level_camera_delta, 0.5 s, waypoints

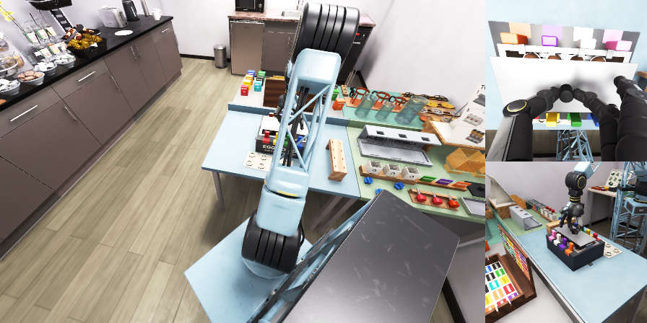R 252 656 847, 4 100 -1, 97 -4 -22, 21, tips 0 -23 175, 30 95 176, 0 22 178, -30 95 176. Camera 1585, 0 77 64, 100 0 0

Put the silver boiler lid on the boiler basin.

R500513499500500500485t500513495i500501499m500479491r500500500
